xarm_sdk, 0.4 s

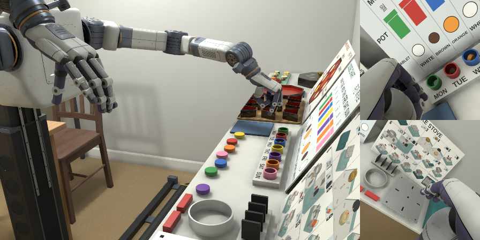R 460 -333 301, 0 0 -100, 100 0 0, 96, tips 15 -12 123, 21 106 124, 4 106 125, -13 107 122, -28 104 102. L 693 332 87, 4 0 -100, -100 0 -4, 0, tips 21 -44 81, 17 -48 124, 6 -44 74, -10 -40 66, -23 -39 60. Base. Camera 848 -796 459, -38 87 -33, 92 38 -5
right.set_servo_cartesian([459.7, -333.1, 301.5, 180.0, 0.0, 90.0])
right.set_gripper_position(850)
right.move_thumb(15.0, -12.0, 123.1)
right.move_index(21.1, 105.7, 124.2)
right.move_middle(3.9, 106.3, 125.3)
right.move_ring(-12.5, 106.7, 121.6)
right.move_little(-28.1, 104.4, 102.2)
left.set_servo_cartesian([692.7, 331.7, 87.1, -177.9, -0.2, -90.0])
left.set_gripper_position(0)
left.move_thumb(21.3, -44.2, 80.6)
left.move_index(17.3, -47.7, 124.1)
left.move_middle(6.2, -43.6, 74.4)
left.move_ring(-10.0, -40.0, 66.4)
left.move_little(-22.5, -38.5, 59.6)
base.move(0.0, 0.0, 0.0)

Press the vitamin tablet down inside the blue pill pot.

right.set_servo_cartesian([460.4, -332.8, 301.4, 180.0, 0.0, 90.0])
left.set_servo_cartesian([742.6, 372.3, 66.4, -178.7, -0.1, -90.1])
left.move_thumb(21.2, -44.0, 80.5)
left.move_index(17.3, -47.1, 123.8)
left.move_middle(6.1, -43.2, 75.0)
left.move_ring(-10.0, -39.9, 66.3)
left.move_little(-22.4, -37.8, 60.0)
base.move(0.0, 0.2, 0.0)
